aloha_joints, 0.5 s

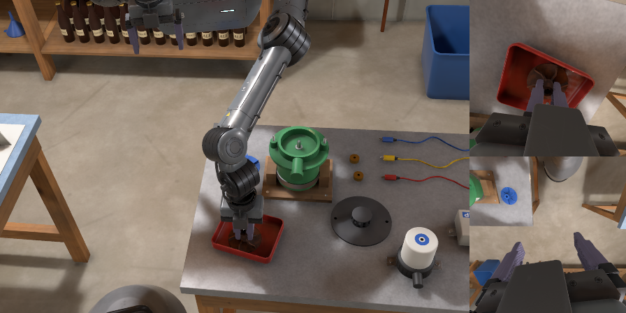R joints 141 33 -91 128 -84 50 -172, 299 -112 1158, 0 0 -100, 0 -100 0, 94. L joints 95 -8 -130 41 -65 33 133, 631 47 832, 0 0 -100, -20 -98 0, 18. Torso joints 578. Base. Camera 1409 34 1973, -67 1 -74, 8 100 -6
[1.657, -0.136, -2.261, 0.710, -1.137, 0.576, 2.319, 0.19, 2.453, 0.576, -1.586, 2.229, -1.460, 0.867, -3.010, 1.00, 0.578, 0.000, 0.000, 0.000]

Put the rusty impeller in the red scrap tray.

[1.652, -0.137, -2.256, 0.704, -1.141, 0.570, 2.314, 0.39, 2.453, 0.576, -1.585, 2.230, -1.460, 0.867, -3.010, 1.00, 0.578, 0.000, 0.000, 0.000]
